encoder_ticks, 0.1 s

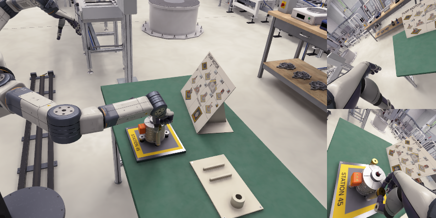R joints 106 83 -112 75 118 -55 -43, 531 -564 982, 0 0 -100, 89 45 0, 11, tips 17 28 106, 18 64 108, 6 44 73, -10 40 65, -21 39 59. L joints 116 34 -79 110 83 -98 74, 496 86 1225, 0 0 -100, -100 0 0, 96, tips 15 12 123, 21 -106 124, 4 -106 125, -13 -107 122, -28 -104 102. Torso joints 696. Camera -127 -1220 1714, 60 58 -56, 71 -70 4
3250,2990,777,2907,3388,1421,1556,11,17,28,106,18,64,108,6,44,73,-10,40,65,-21,39,59,3363,2440,1151,3301,2990,938,2895,96,15,12,123,21,-106,124,4,-106,125,-13,-107,122,-28,-104,102,696

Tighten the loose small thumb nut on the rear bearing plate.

3252,2994,776,2915,3376,1427,1577,0,19,47,98,22,46,97,6,44,70,-10,40,62,-21,39,57,3363,2439,1151,3301,2990,938,2895,96,15,12,123,21,-106,124,4,-106,125,-13,-107,122,-28,-104,102,696
